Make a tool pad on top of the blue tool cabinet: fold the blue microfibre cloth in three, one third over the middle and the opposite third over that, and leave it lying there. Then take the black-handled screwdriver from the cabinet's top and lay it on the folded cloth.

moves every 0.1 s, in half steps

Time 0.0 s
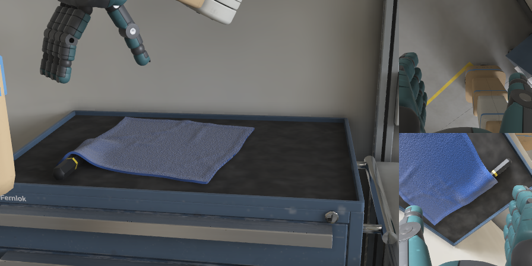C518 R448553525500600499417500444156t500404681i543593684m514593684r486593684l457593684e505514471 L266587468499600500583500556157t500597680i543407683m514407683r486407683l457407683e305534395

R499496496 L501496496
R500496494502512501500t500506500i500494500m500494500r500494500l500494500
R501494492502528501500t500511500i500489500m500489500r500489500l500489500
R501494492501542503500t500511500i500489500m500489500r500489500l500489500
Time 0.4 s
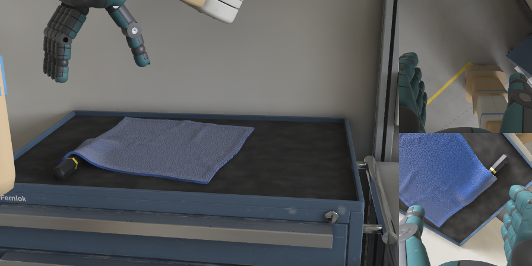C518 R448552525500600500410500456149t500411682i543585684m514585684r486585684l457585684e506514471 L266587468499600500583500556157t500597680i543407683m514407683r486407683l457407683e305534395

R501494492501550503500t500510499i500489500m500489500r500489500l500489500
R501494490500556500500t500509499i500489500m500489500r500489500l500489500
R499492489500562500500t500510499i500489499m500489499r500489499l500489499 L499498496
R498492489500566500500t500510499i500490499m500490499r500490499l500490499
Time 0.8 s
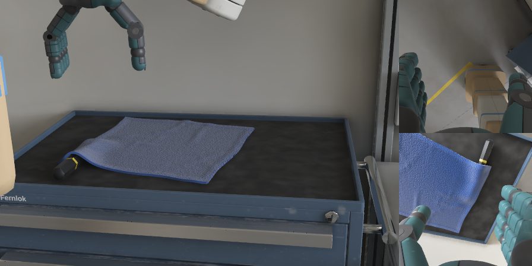C518 R448552524499600500400499494128t500420681i543574684m514574684r486574684l457574684e507513470 L266588468499600500583500556157t500597680i543407683m514407683r486407683l457407683e305534395

R499494489500568500500t500510500i500489500m500489500r500489500l500489500
R499494489499562502500t500511500i500488500m500488500r500488500l500488500
R499494489499554502500t500511500i500488500m500488500r500488500l500488500
R499494491500546500500t500511500i500488500m500488500r500488500l500488500
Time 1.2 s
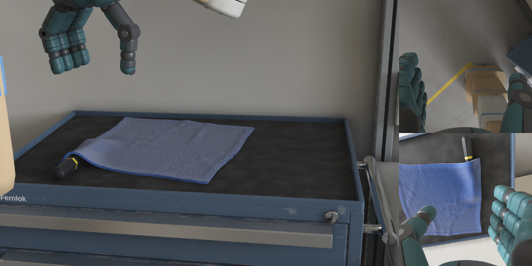C518 R448552522499600500410499544100t500433681i543559683m514559683r486559683l457559683e508512470 L266588468499600500583500556157t500597680i543407683m514407683r486407683l457407683e305534395

R501494492500540500500t500511500i500488500m500488500r500488500l500488500
R500494494500528500500t500511500i500488500m500488500r500488500l500488500
Rt500511500i500488500m500488500r500488500l500488500
Rt500511500i500488500m500488500r500488500l500488500
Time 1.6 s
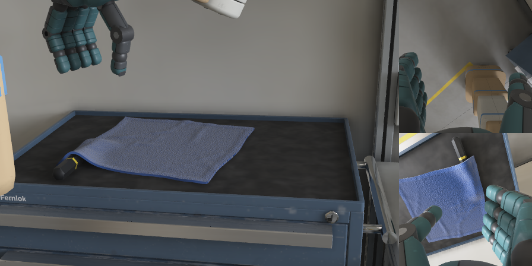C518 R447551522500600500419500559075t500444681i543545684m514545684r486545684l457545684e508512470 L266588468499600500583500556157t500597680i543407683m514407683r486407683l457407683e305534395

Rt500511500i500488500m500488500r500488500l500488500
Rt500512500i500489500m500489500r500489500l500489500
Rt500512500i500495500m500495500r500495500l500495500
R500496494t500512500i500496500m500496500r500496500l500496500
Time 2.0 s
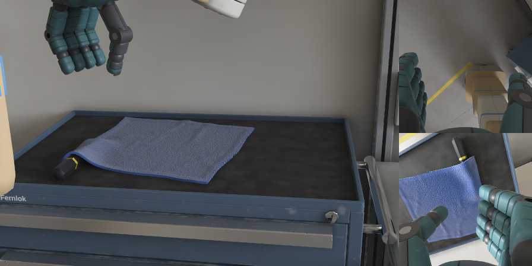C518 R447551522500600500419500558053t500455681i543534684m514534684r486534684l457534684e508512470 L266588468499600500583500556157t500597680i543407683m514407683r486407683l457407683e305534395

R501492492t500501500i500499500m500499500r500499500l500499500
Rt500508498i500495499m500495499r500495499l500495499
R502494494t500503500i500499500m500499500r500499500l500499500
Rt500506500
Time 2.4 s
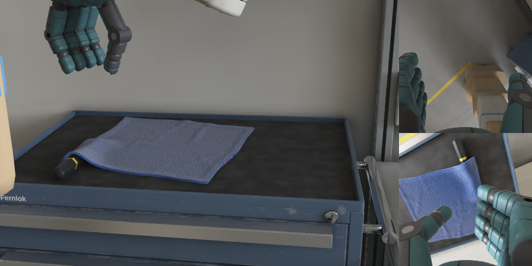C518 R447551521500600500419500558045t500460680i543531683m514531683r486531683l457531683e508511470 L266588468499600500583500556157t500597680i543407683m514407683r486407683l457407683e305534395

Rt500503500i500499500m500499500r500499500l500499500
Rt500512497i500495499m500495499r500495499l500495499
R501490496t500503500i500499500m500499500r500499500l500499500 L501490496
R501476496t500501500i500502500m500502500r500502500l500502500e487494506 L501476496e499470510
R501460496e487478506 L499460496e499454510
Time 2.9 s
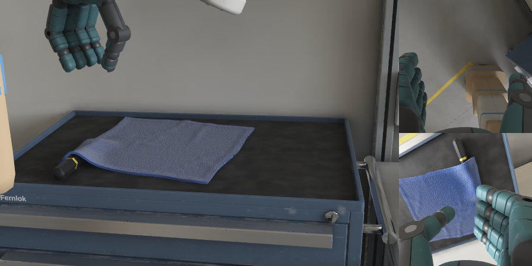C518 R447549521500600500419500558037t500467680i543530683m514530683r486530683l457530683e508510470 L266586468500600500583500556157t500597680i543407683m514407683r486407683l457407683e305533395

R502450494e487470506 L499452496e499446510
R500454494e485474506 L500458494e501448511
R499466496e484482505 L502466494e501450511
R499482496 Le501466511
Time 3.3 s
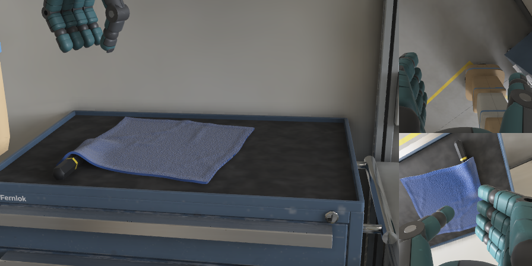C518 R447540521500600500419500558041t500466680i543532683m514532683r486532683l457532683e508501470 L266577468499600500583500556157t500597680i543407683m514407683r486407683l457407683e305524395

R501494496 L501496496
hold
hold
hold
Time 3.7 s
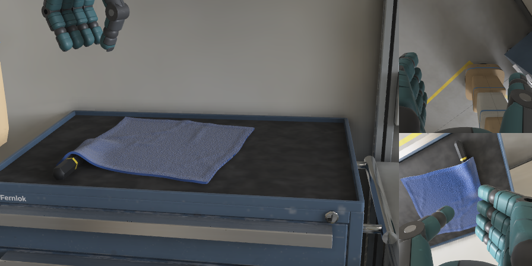C518 R447540521500600500419500558041t500465680i543532683m514532683r486532683l457532683e508500470 L266577468499600500583500556157t500597680i543407683m514407683r486407683l457407683e305523395

R520508484502506501500
R542524470502512501500
R561536458501516503500
R572542451501518503500
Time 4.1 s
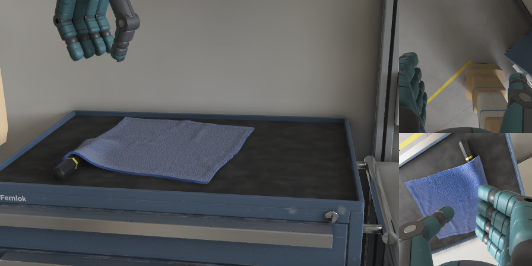C518 R453544518500600501422499563041t500465680i543532683m514532683r486532683l457532683e519490462 L266577468500600500583500556157t500597680i543407683m514407683r486407683l457407683e305523394

R578546446498520499500
R581550443496522494500
R583552444491524489500
R583552444488524485500
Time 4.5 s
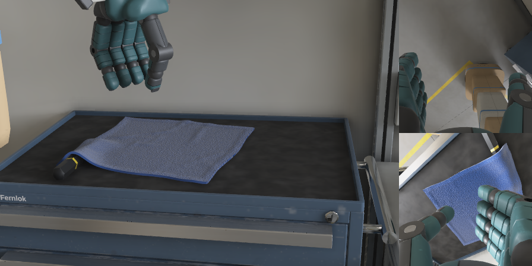C518 R472558505504600497436505576041t500465680i543532683m514532683r486532683l457532683e528464454 L266577468500600500583500556157t500597680i543407683m514407683r486407683l457407683e305523395

R583552442489522483500
R584552440491522484500
R578554445495520490500
R570558450499518496500
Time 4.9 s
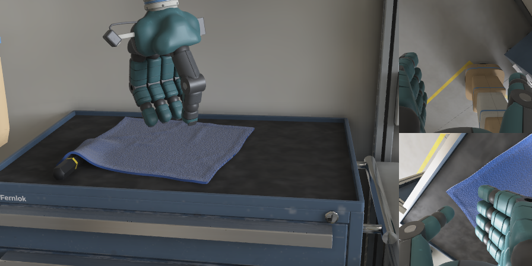C518 R489572494513598488451516585041t500465680i543532683m514532683r486532683l457532683e530462450 L266576468499600500583500556157t500597680i543407683m514407683r486407683l457407683e305523395

R552552461504512501500
R533540471507508505500
R517520482505504504500
hold
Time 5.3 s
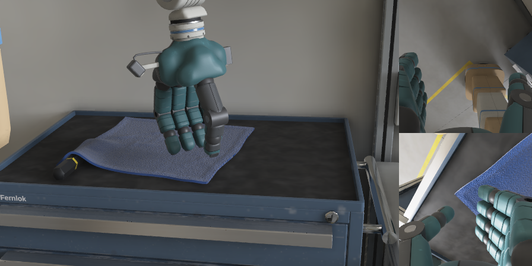C518 R497583488510599490457513589041t500465680i543532683m514532683r486532683l457532683e532463446 L266576468499600500583500556157t500597680i543407683m514407683r486407683l457407683e305523395

R501492496
hold
hold
R500498494506500502500
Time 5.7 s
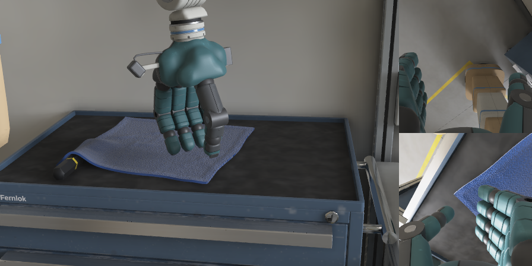C518 R497583489510599491457513589041t500465680i543532683m514532683r486532683l457532683e532463446 L266577468499600500583500556157t500597680i543407683m514407683r486407683l457407683e305523395

R496506494509500505500
R491510497511500510500
R489512496513500513500
R491508497513498511500
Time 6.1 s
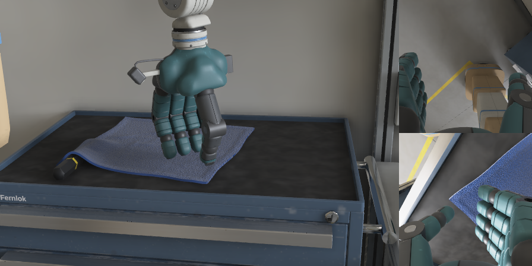C518 R495586489503600498456503590041t500465680i543532683m514532683r486532683l457532683e532462445 L266577468499600500583500556157t500597680i543407683m514407683r486407683l457407683e305523395

R493506495510500508500
R496500494507500505500
hold
hold
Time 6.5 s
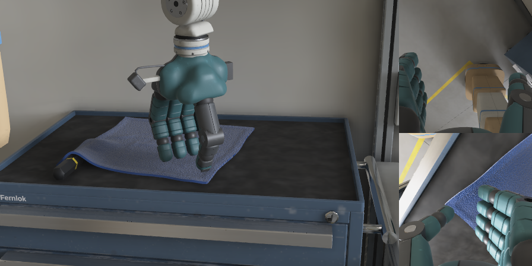C518 R494588489499600503456497590041t500465680i543532683m514532683r486532683l457532683e533461445 L266577468499600500583500556157t500597680i543407683m514407683r486407683l457407683e305523395

R501494496
R503498497
R502502494
R502502494
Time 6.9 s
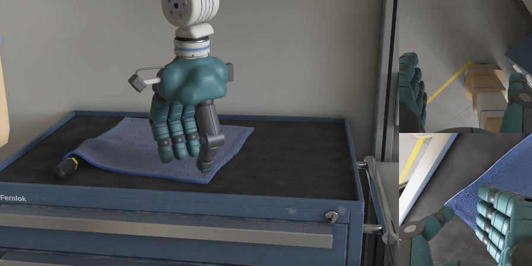C518 R494589489499600503456497590041t500465680i543532683m514532683r486532683l457532683e534464442 L266576468499600500583500556157t500597680i543407683m514407683r486407683l457407683e305523395

R500504494
R500504494501500503500
R499504496
R501504496
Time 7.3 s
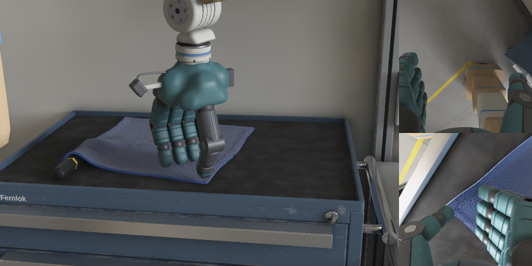C518 R494591489498600504456496590041t500465680i543532683m514532683r486532683l457532683e536470439 L266577468500600500583500556157t500597680i543407683m514407683r486407683l457407683e305523395

R501506496
R501506496
R501506496
R501504496
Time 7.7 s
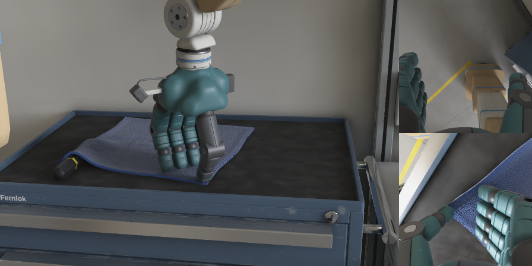C518 R494594489498600504456496590041t500466680i543532683m514532683r486532683l457532683e538476436 L266576468499600500583500556157t500597680i543407683m514407683r486407683l457407683e305522395

R499494496
Rt500498501
hold
hold
